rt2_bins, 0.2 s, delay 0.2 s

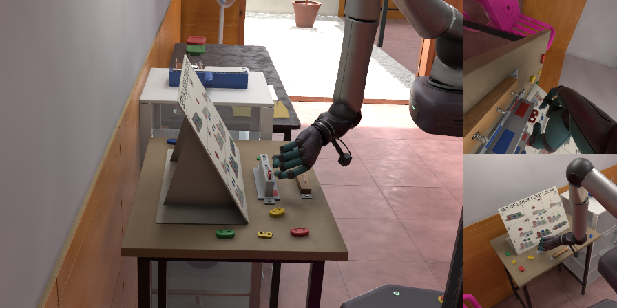R 472 290 843, 89 19 -42, -22 97 -3, 19, tips 17 23 106, 17 71 108, 6 44 71, -10 42 61, -22 40 56. Base. Camera 359 1542 1373, 15 -92 -37, -98 -18 4

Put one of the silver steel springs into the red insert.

0 128 128 128 128 128 127 210 128 130 128 128 126 128 128 128 128 128 128 129 128 128 128 128 128 128
